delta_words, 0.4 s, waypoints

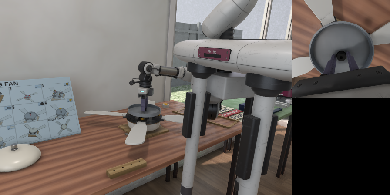R 4 360 1140, 0 100 0, 26 0 96, 33. Base. Camera 490, 1 25 97, 100 -4 0

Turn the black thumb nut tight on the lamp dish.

R away 1 cw 2 close 18 B500500500
